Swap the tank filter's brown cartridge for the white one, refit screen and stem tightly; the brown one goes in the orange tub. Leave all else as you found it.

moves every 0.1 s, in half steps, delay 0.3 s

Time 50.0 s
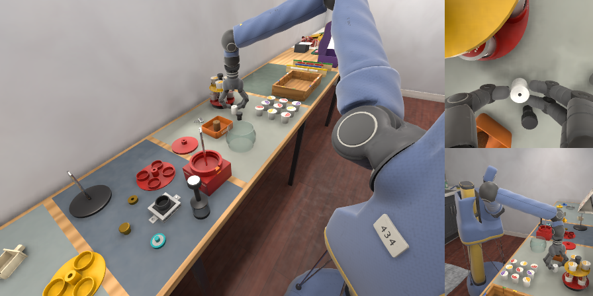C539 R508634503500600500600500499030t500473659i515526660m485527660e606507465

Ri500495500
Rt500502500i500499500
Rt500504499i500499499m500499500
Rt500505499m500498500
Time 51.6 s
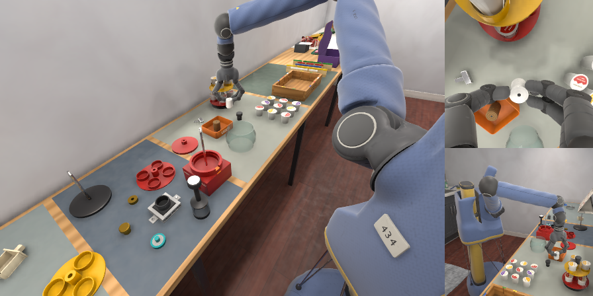C539 R501615489500600501600500505026t500474658i515520660m485525659e605500461

R435494381498486500500
R435494381498486500500
R435494381498486502500
R437494383498486502500
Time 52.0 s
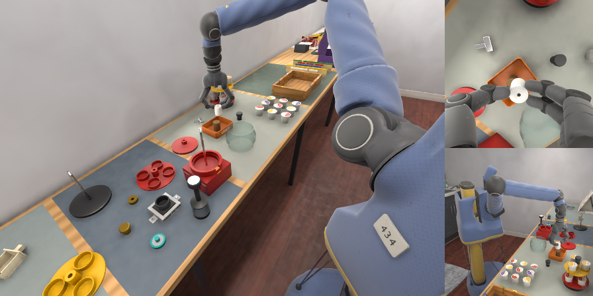C539 R487612464500600501599500514025t500474658i515519661m485524660e594500463

R442494392496488500500
R446494398496488500500
R450494400498488502500
R452494398498488502500
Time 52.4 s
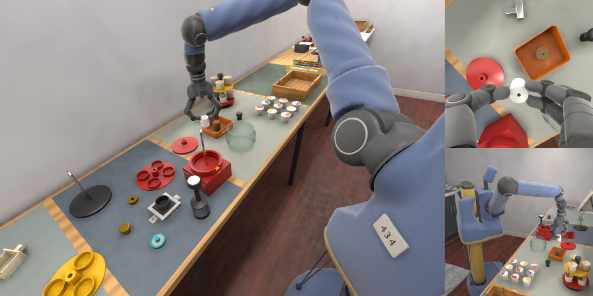C539 R473611439500600501597499524025t500474658i515519661m485524660e577501463

R454492396498488502500
R454492390498488502500
R455490384498486502500
R457490376496486502500
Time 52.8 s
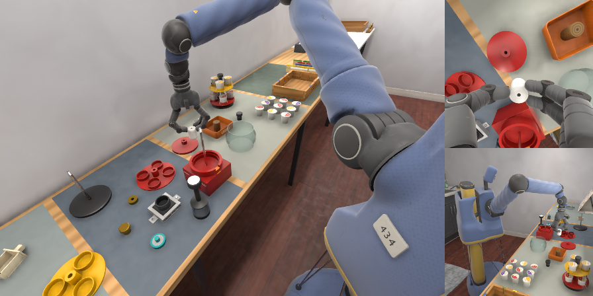C539 R462610418501600501595499532025t500474658i515519661m485524660e559498458

R461488372496488502500
R469488371496488502500
R475490369496488502500
R479498369496488500500
